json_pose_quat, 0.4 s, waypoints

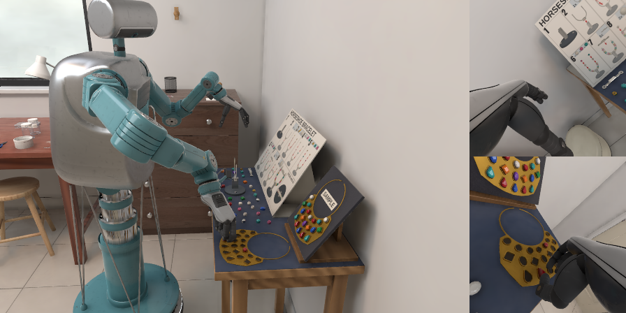R 404 -392 11, 0 0 -100, 43 -90 0, 5, tips 18 32 107, 18 61 108, 6 43 70. L 479 279 158, 0 0 -100, -100 0 0, 96, tips 15 12 123, 21 -106 124, 4 -106 125. Base. Camera 360 -1212 581, 8 93 -36, 100 -8 2
{"right": {"position": [0.404, -0.392, 0.011], "rotation": [0.001, -0.976, -0.219, -0.001], "gripper": 0.005, "thumb": [0.018, 0.032, 0.107], "index": [0.018, 0.061, 0.108], "middle": [0.006, 0.043, 0.070]}, "left": {"position": [0.479, 0.279, 0.158], "rotation": [0.001, -0.707, 0.707, -0.001], "gripper": 0.096, "thumb": [0.015, 0.012, 0.123], "index": [0.021, -0.106, 0.124], "middle": [0.004, -0.106, 0.125]}, "base": [0.000, 0.000, 0.000]}

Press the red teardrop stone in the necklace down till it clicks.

{"right": {"position": [0.405, -0.391, 0.011], "gripper": 0.000, "thumb": [0.018, 0.037, 0.107], "index": [0.019, 0.053, 0.108], "middle": [0.006, 0.043, 0.075]}}
